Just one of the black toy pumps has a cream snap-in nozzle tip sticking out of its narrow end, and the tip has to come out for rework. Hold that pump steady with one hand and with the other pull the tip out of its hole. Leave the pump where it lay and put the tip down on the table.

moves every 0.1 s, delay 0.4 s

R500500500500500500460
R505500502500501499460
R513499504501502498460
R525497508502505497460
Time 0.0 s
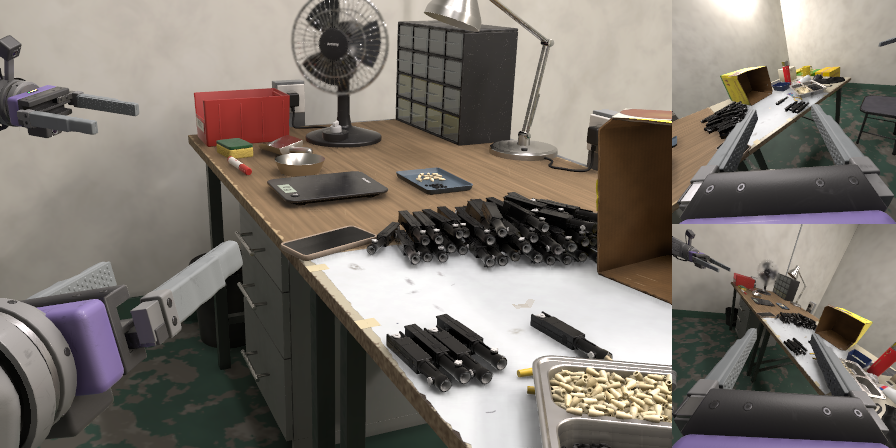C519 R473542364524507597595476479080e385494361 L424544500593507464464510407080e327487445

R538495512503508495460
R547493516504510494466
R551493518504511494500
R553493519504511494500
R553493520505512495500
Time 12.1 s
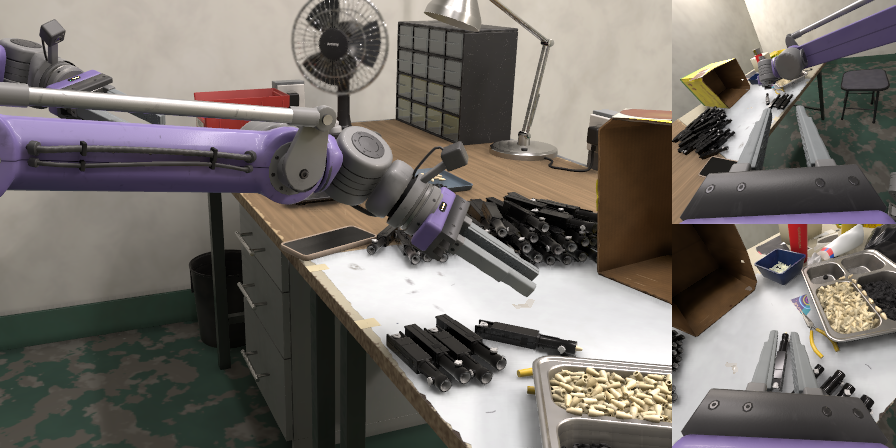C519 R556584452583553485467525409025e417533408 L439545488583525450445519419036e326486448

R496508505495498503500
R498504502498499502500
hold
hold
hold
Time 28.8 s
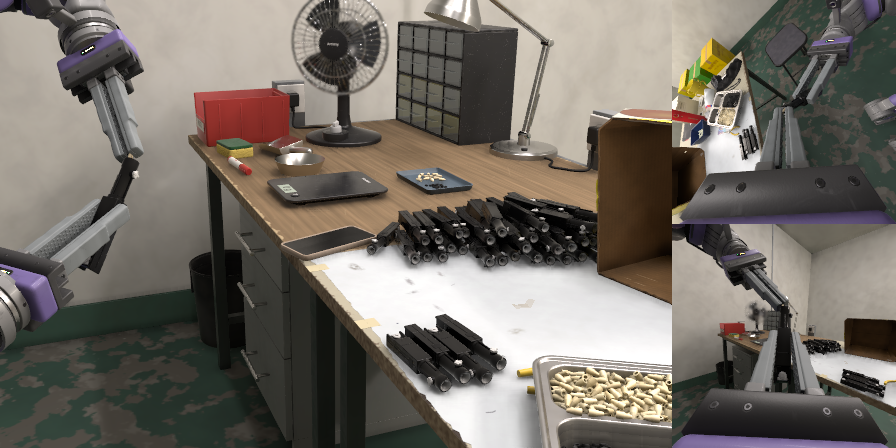C519 R442554432541474588591505459020e373489376 L445543440536564432410544493003e323486454

R505498500
hold
L497501500
hold
L497501500
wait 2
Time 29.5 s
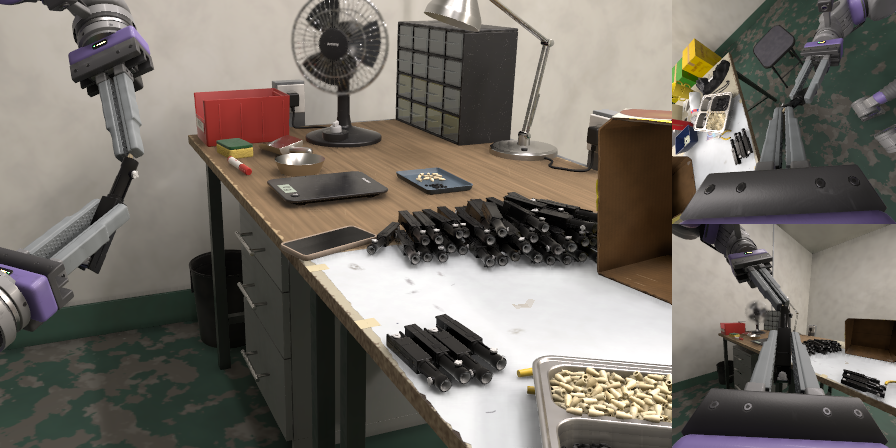C519 R442554432540474588591505459020e373489376 L445543440529567432408538499003e328487456

L497501500
L497500501
hold
hold
hold
L498500501
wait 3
L497499501
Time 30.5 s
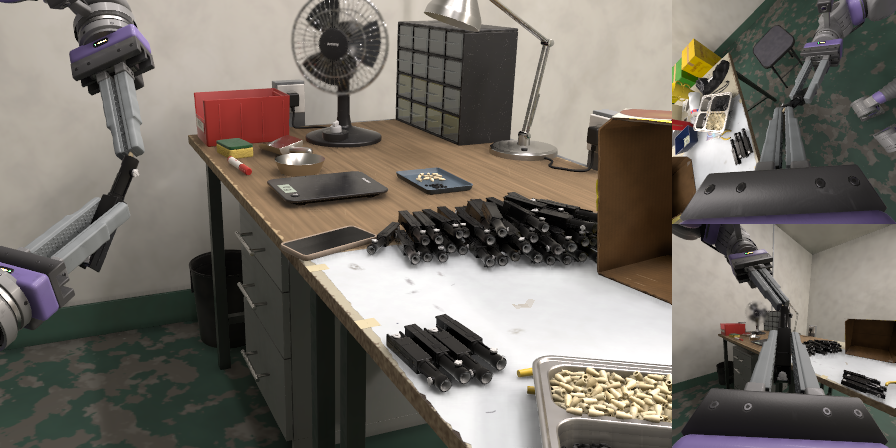C519 R442554432540474588591505459020e373489376 L445543441528567432408538499003e328487456

hold
hold
L498500501
hold
hold
hold
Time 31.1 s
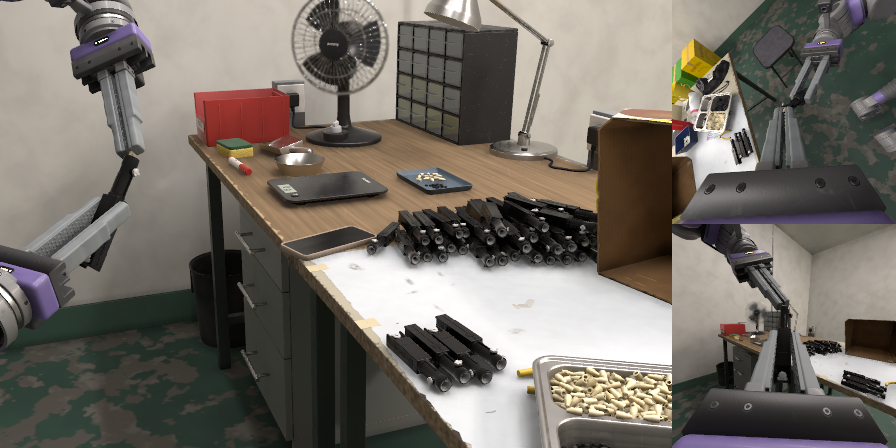C519 R442554432540474588591505459020e373489376 L446542441528567432407538499003e329487456

hold
hold
R500500500 L500499501501503503512
L501497502502506506500
L503497502503508510500
L504497502504510512500
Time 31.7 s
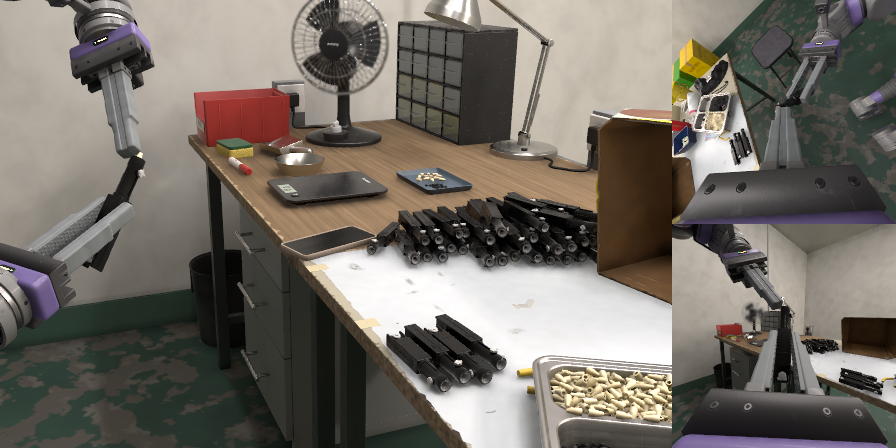C519 R443554432543474586590507457019e372489376 L445542441527568432407537500000e329487456

L504498501504511513500
L505499499504511513500
L505500498505512513500
L505500498505512513500
L504501499504510512500
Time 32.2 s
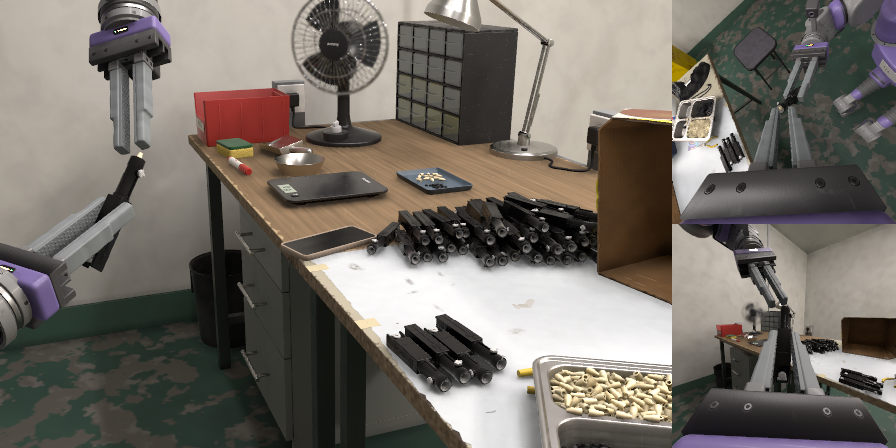C519 R443554432543474586590507457019e372489376 L446541442510573433404524512012e339489459

L503501499503508510500
L501501499502506507500
L500500498501504504500
L500500499500502502500
hold
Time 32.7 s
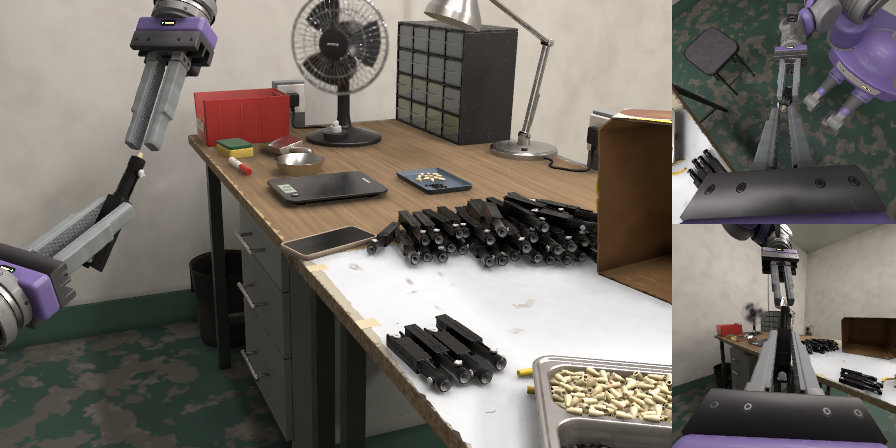C519 R444554432543474586590507457019e372489376 L448541441478577441406499533012e360497461

L500500500500500500500
L500500500
L500501500
L499503499501500500500
L498504498501501501500
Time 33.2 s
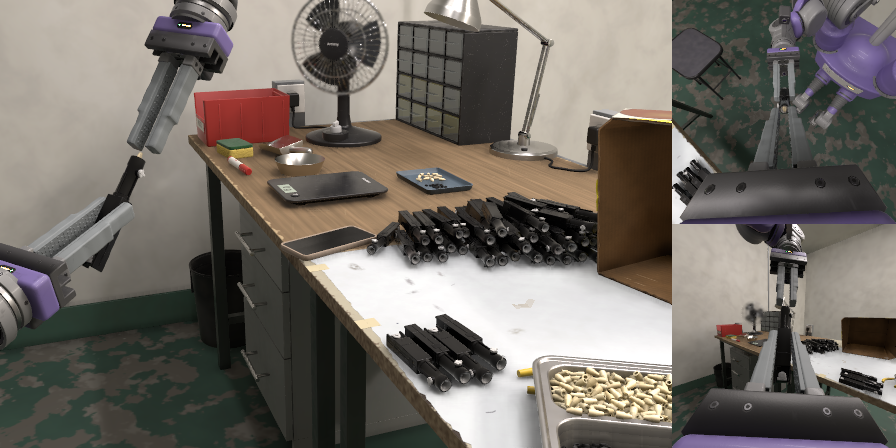C519 R443554432543474586590507457019e372489376 L449541441469577444409491540012e367501461

L498504497
L498505497
L498505497
L498504497
L499503497
L499504496
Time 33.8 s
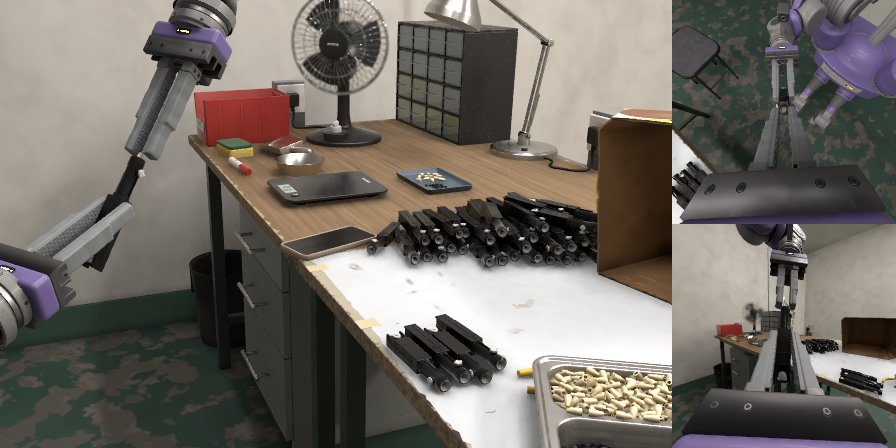C519 R443554432543474586590507457019e372489376 L448543440467577445409490540012e367501461

hold
hold
hold
L499504497
L498506496
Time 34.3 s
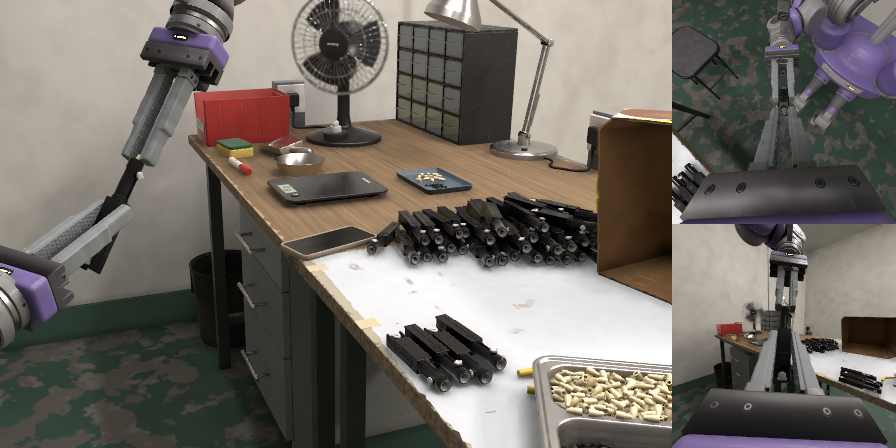C519 R443554432543474586590507457019e372489376 L447544439468577445409490540012e365500461

hold
hold
L499504496
hold
L499504496501500500488
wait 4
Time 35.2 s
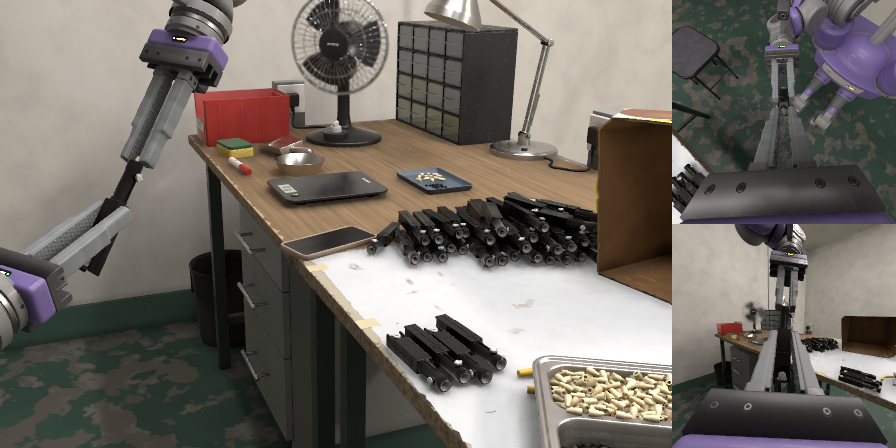C519 R443555431543475587590507457019e372489376 L447544439468577445409490540012e365500461

hold
L500503498
L500501499
L500501499
hold
hold
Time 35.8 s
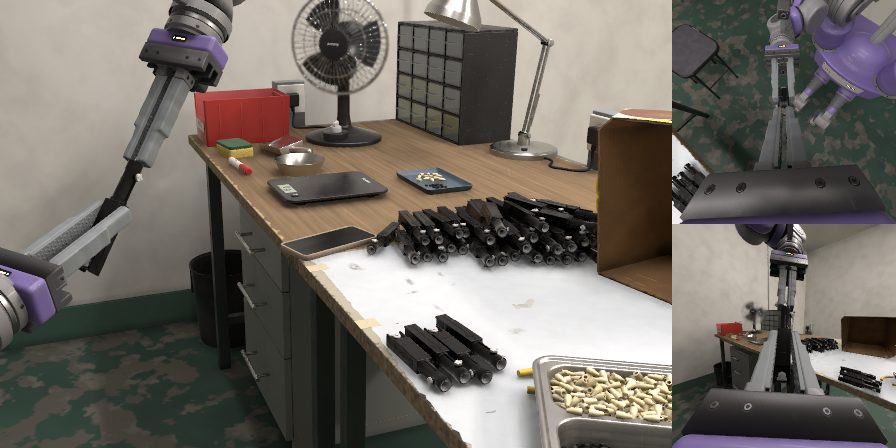C519 R443555431543475586590507457019e372489376 L447544439468577445409490540005e365500460

L500501499
L501499501
hold
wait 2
L500499500
hold
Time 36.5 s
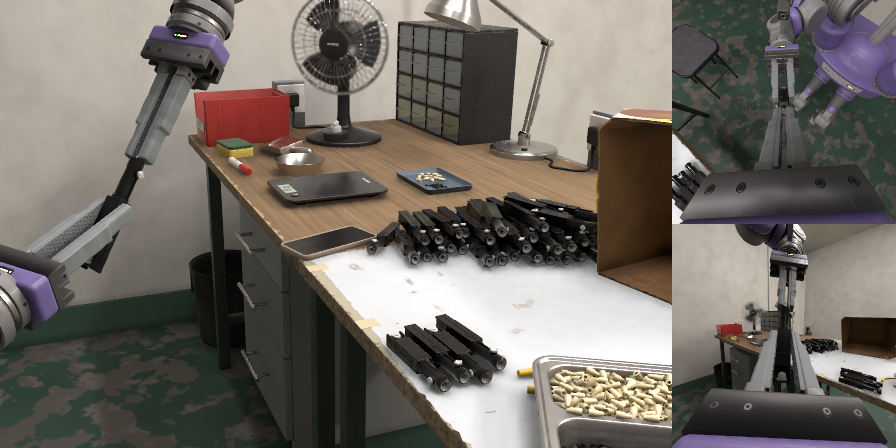C519 R443554432543474586590507457019e372489376 L448544439468577446409490540005e366501461

hold
hold
L501499500
L501499501
hold
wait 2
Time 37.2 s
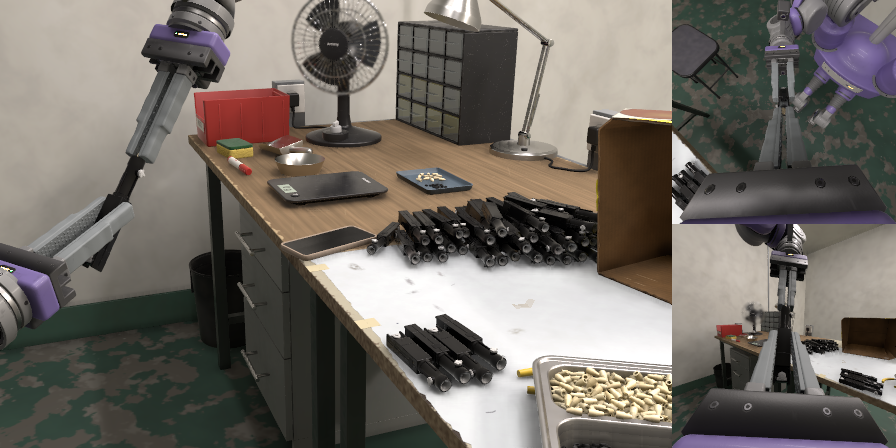C519 R443554432543474586590507457019e372489376 L448543439468577446409490540005e366501461

L501498501
hold
hold
hold
L500499500500500500510
L500500500500500500508
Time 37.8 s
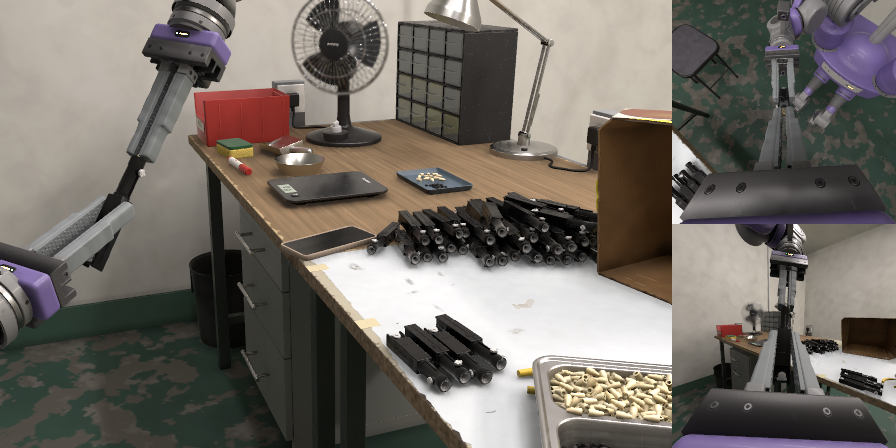C519 R444554432543474586590507457019e372489376 L448543440468577445409490540005e366501461

hold
hold
hold
hold
hold
L500499500498498497518
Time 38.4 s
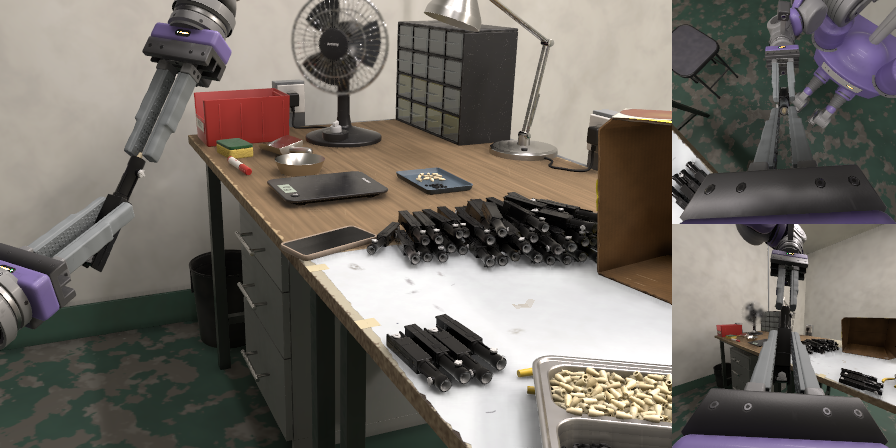C519 R443554432543474586590507457019e372489376 L448543440468577446409490540012e366501461

L499499500497495494500
L498499500496491490500
L499500500496489487500
L498501500496489487500
L498501500495488487500
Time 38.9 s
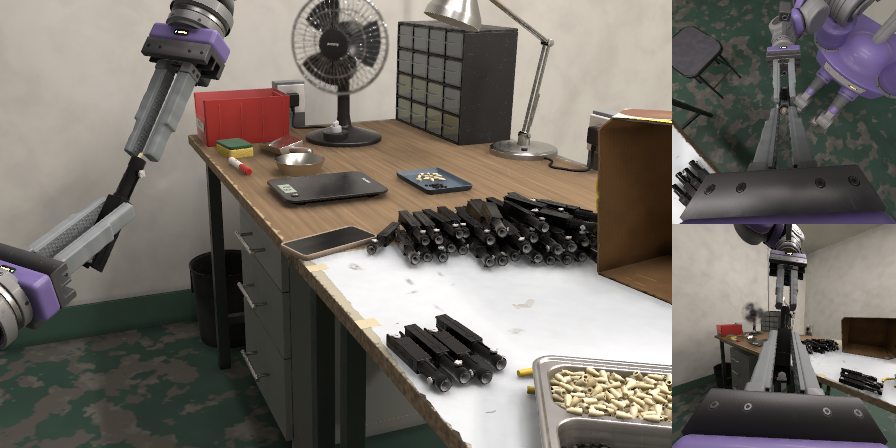C519 R444554432543474586590507457019e372489376 L448543440471577443408493538020e365500461

L498501500495489487500
L498502499496490488500
L499502499497491489500
L499502499497492491500
hold
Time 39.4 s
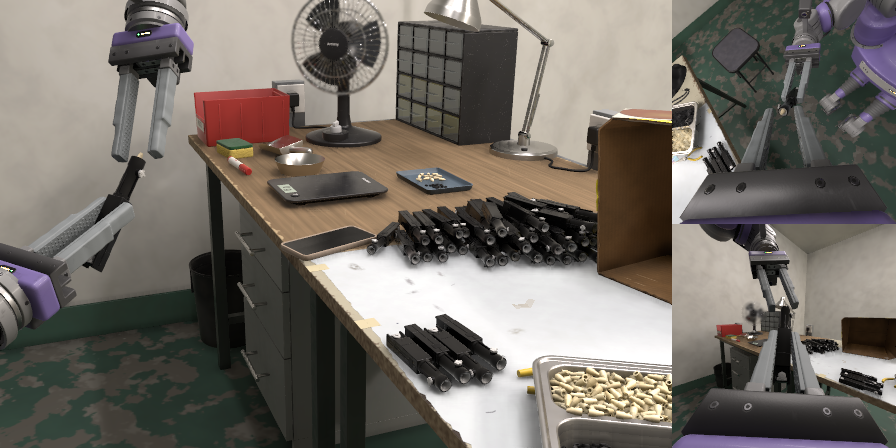C519 R444554432543474586590507457019e372489376 L447543440501575434403518518030e347491460

L500500500500499499500
hold
L500500500500500500470
hold
L500500500
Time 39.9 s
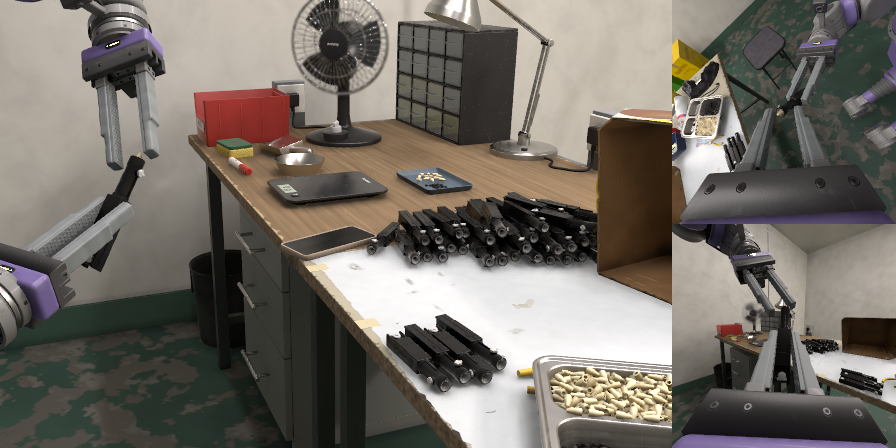C519 R443554432543474586590507457019e372489376 L446544439521570432406533505030e333488457

hold
hold
hold
hold
hold
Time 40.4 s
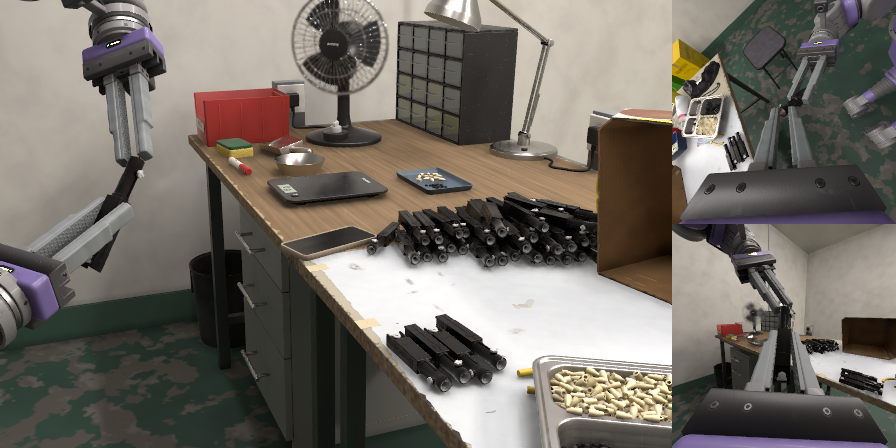C519 R443554432543474586590507457019e372489376 L447544439521570432406533505010e333488457

hold
hold
hold
hold
hold
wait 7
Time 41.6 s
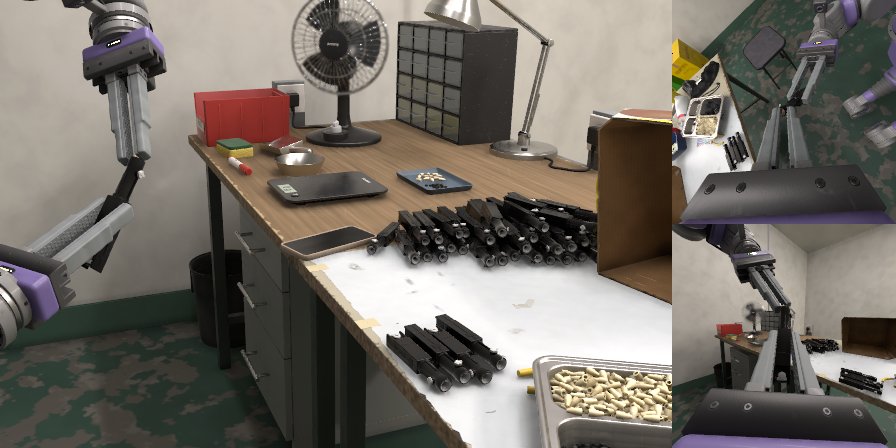C519 R443554432543474586590507457019e372489376 L447544439521570432406533505008e334488457

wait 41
L500501499500500500518
hold
hold
hold
hold
L500501499
L499502498
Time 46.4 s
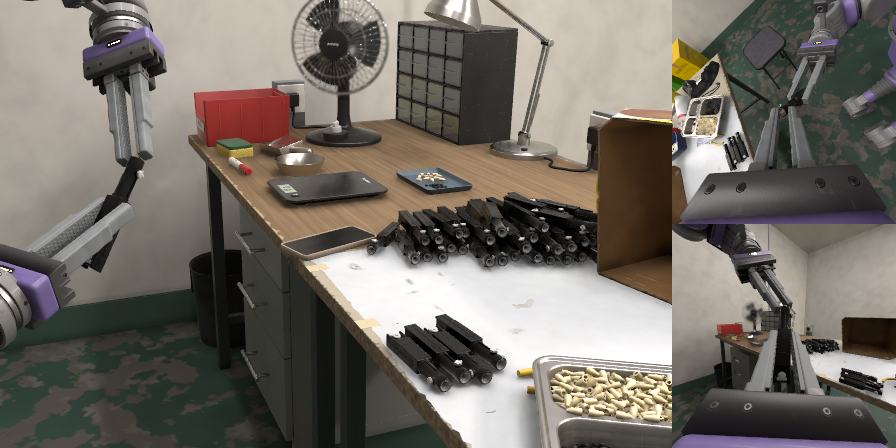C519 R443554432543474586590507457019e372489376 L447544439521570432406532505019e334488457

L499503498
L499503498
L499502499
L499502499
hold
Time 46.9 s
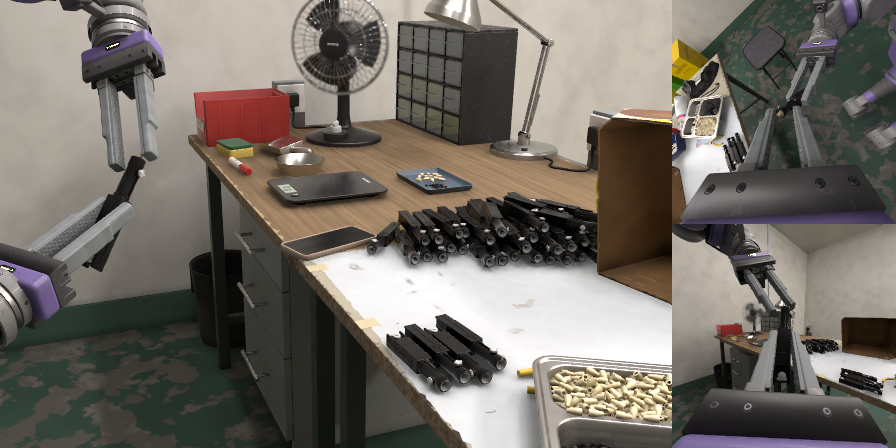C519 R443554432543474586590507457019e372489376 L446545439521570432406533505026e333487457

hold
L499501499500500500473
hold
hold
hold
hold
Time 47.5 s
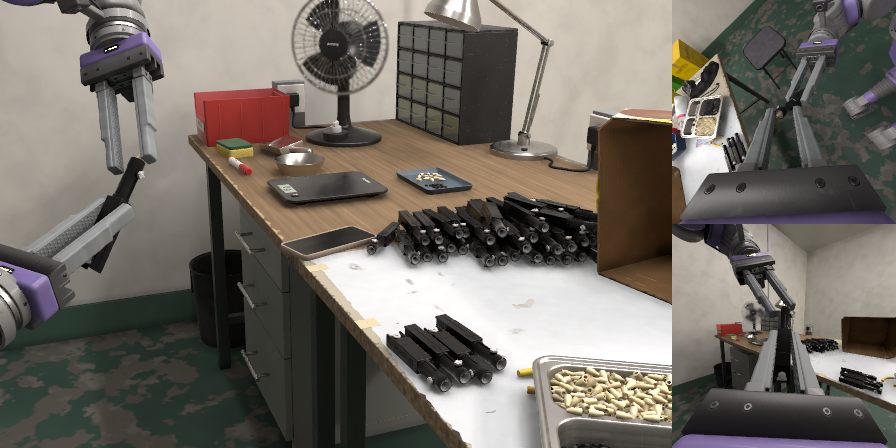C519 R443554432543474586590507457019e372489376 L446545438521570432406533505027e333487457

hold
hold
hold
hold
hold
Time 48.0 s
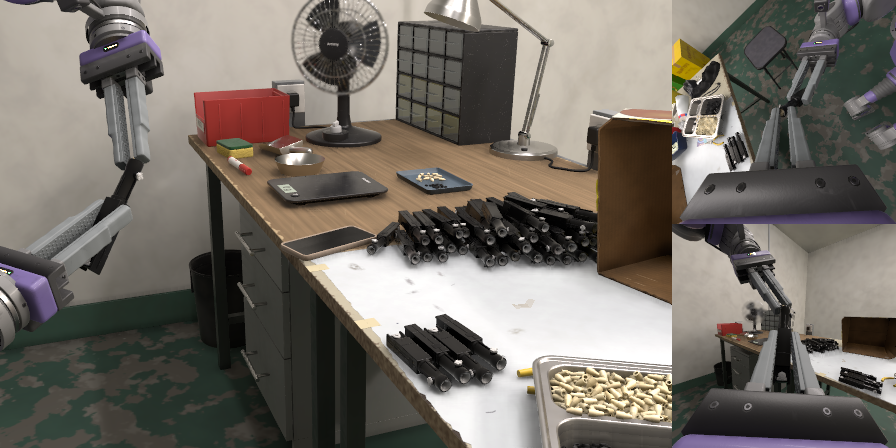C519 R443555432543475587590507457019e372489376 L446545439522570432406533504010e333487457

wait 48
L499503498502506506500
L498502499504510512500
L499502500505512514500
L498502500505513514500
L496501500505513514500
L496501500505512514500
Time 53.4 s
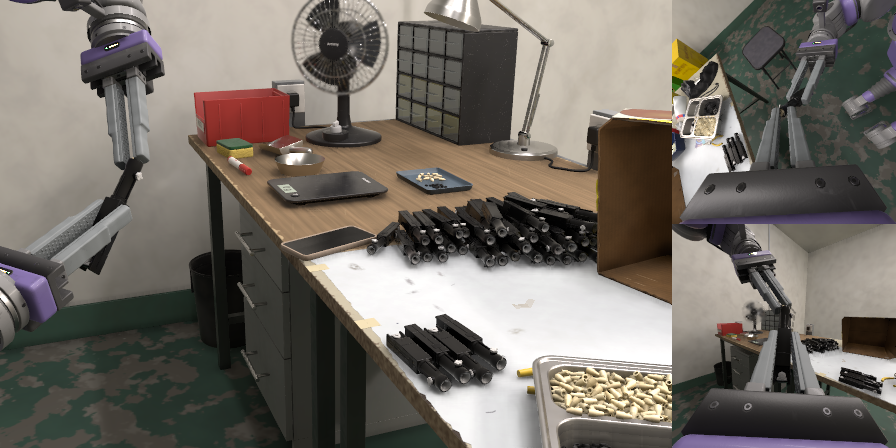C519 R443554431543475587590507457019e372489376 L446544439517571432405530507010e335488458

L497502499504508509500
hold
hold
hold
L497502499501504505500
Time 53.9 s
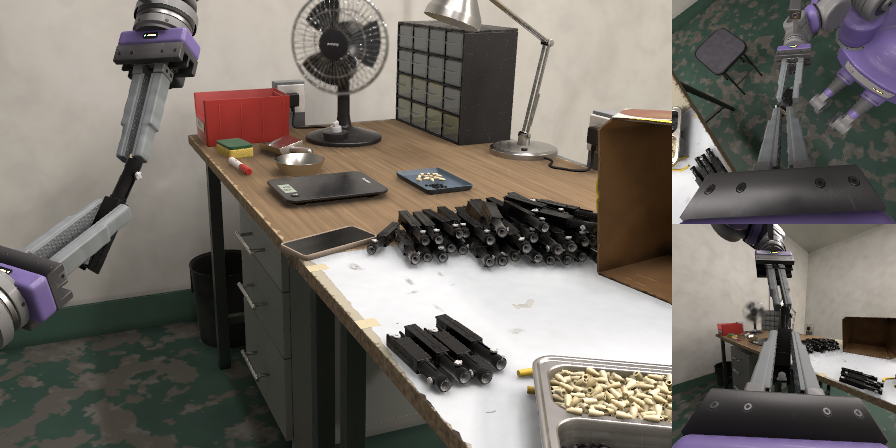C519 R443554432543475587590507458019e372489376 L446544440485577438405505529007e353494460

L496502499503508510500
L497502499504509511500
L497501499503508510500
L496501500502505506500
L496502500501503503500
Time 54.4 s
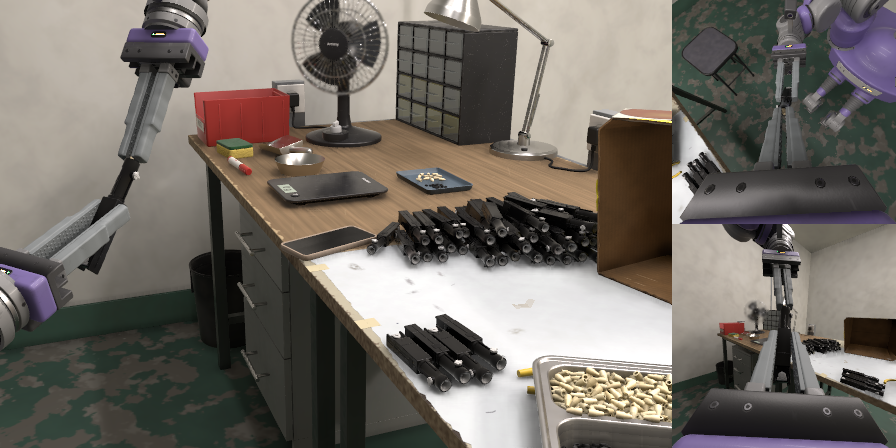C519 R442554432541475587591506459019e372489376 L446544440479577440406500533005e357495461

hold
hold
L499501499500500500500
L502501498500499499500
L503500499499499498500
